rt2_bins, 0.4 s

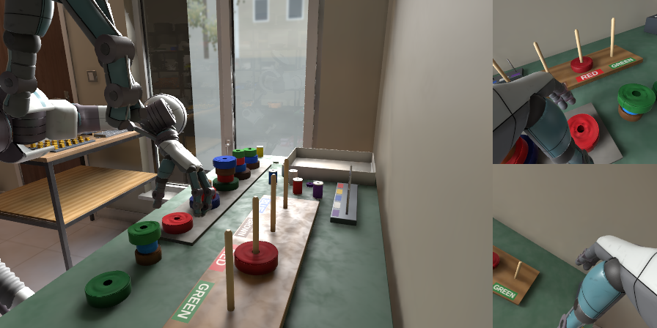R 784 -230 1215, 0 0 -100, 100 0 0, 119, tips 21 -14 152, 30 130 154, 6 130 155. L 642 168 915, -2 -33 -94, -100 6 0, 104, tips 21 4 153, 30 -120 155, 6 -120 155. Base. Camera 1054 -469 1246, -32 90 -29, 94 33 -1

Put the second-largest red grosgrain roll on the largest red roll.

0 128 128 128 128 128 128 0 128 128 128 128 128 128 128 128 128 128 122 110 128 128 128 102 128 117 128 128 139 128 128 139 128 128 128 128
